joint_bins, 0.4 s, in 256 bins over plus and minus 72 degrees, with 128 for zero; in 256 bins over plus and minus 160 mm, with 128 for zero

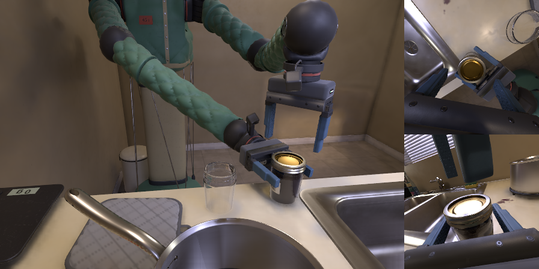R joints 76 -11 -118 44 -18 -44 -53, 1061 315 69, 95 31 -7, 31 -95 0, 82. L joints 66 20 -38 51 44 -104 146, 1049 311 152, -1 0 -100, -75 -66 1, 93. Torso joints 825. Camera 1494 74 360, -92 10 -39, 12 99 -1

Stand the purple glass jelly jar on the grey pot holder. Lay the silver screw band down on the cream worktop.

127 127 128 126 127 129 129 190 126 128 128 127 127 130 127 216 128
